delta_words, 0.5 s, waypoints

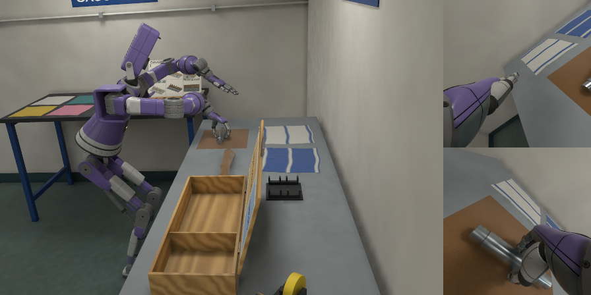R -52 751 2076, -3 98 -17, 99 0 -17, 35, tips 15 24 124, 20 72 125, 5 76 125, -12 79 121. L -51 614 2371, 1 100 0, -99 0 12, 30, tips 56 -104 74, 27 -144 97, 5 -154 102, -18 -145 98. Base. Camera 1628, -2 37 93, 100 6 0

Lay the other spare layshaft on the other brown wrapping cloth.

R right 0 tipaway 0 open 15t500490500i501508500m499504500r500502500 L right 0 close 1t500500500i500500500m500500500r500500500 B500500500
